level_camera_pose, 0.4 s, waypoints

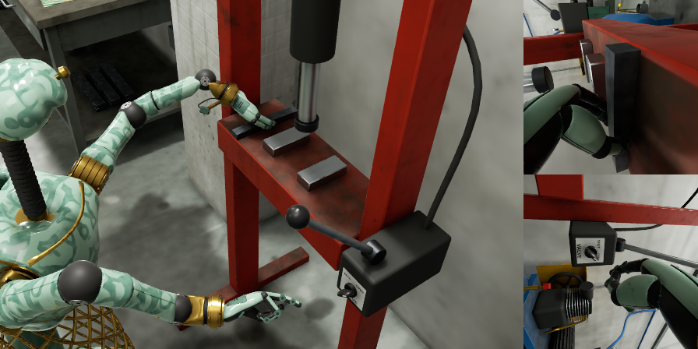R 47 971 615, 77 49 -40, 63 -58 51, 0, tips 27 66 79, 24 92 102, 4 34 53. L 21 965 1252, 64 67 39, -56 5 83, 27, tips 13 -19 105, 18 -58 106, 3 -59 105. Camera 981, 1 68 73, 100 -1 0
R512743404577549460563442551000t500500500i500500500m500500500 L505741563564567539444505583027t500500500i500500500m500500500

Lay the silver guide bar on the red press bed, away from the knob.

Rm500501501 L505740563564567539444505583038t500507500i500492500m500493500
